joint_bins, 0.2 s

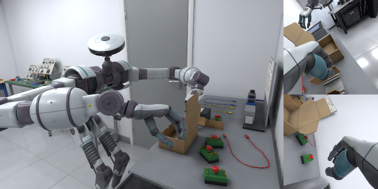R joints 114 78 -80 113 78 -27 -25, 786 -356 1096, 68 -5 -73, 46 81 37, 24, tips 22 36 153, 30 80 154, 6 81 155. L joints 114 55 -83 105 118 -61 -47, 677 136 982, 0 -11 -99, -2 99 -11, 0, tips 21 -50 153, 29 -68 154, 6 -68 154. Torso joints 398. Base. Camera 997 -856 1403, -54 80 -26, 83 55 -5

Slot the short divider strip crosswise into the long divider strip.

128 128 128 128 128 128 128 52 128 128 128 128 128 128 128 128 128 139 133 121 136 119 141 159 0 128 128 128 128 128 128 128 128 128 127 128 128 128
